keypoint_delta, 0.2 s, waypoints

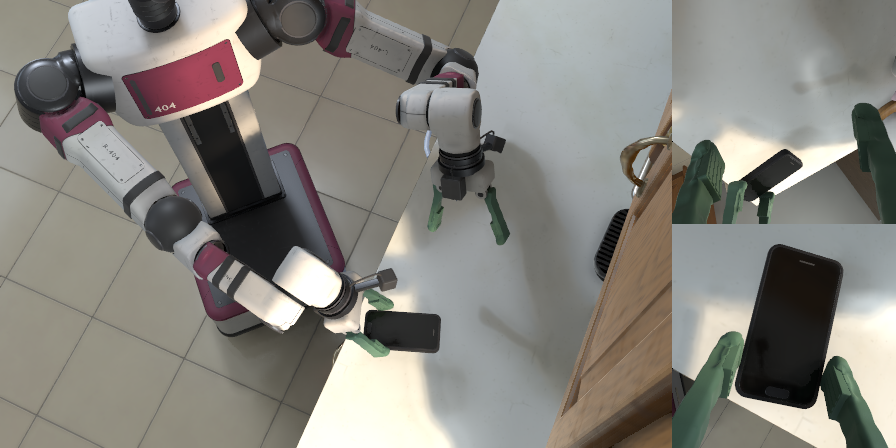R -27 1280 354, 49 86 -13, -11 -10 -99, 63. L 117 1224 495, 10 85 -52, 88 -32 -35, 100. Camera 1355, -7 92 38, 100 8 0

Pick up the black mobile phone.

R503490503497500490517490509 L494491496488491482501502501
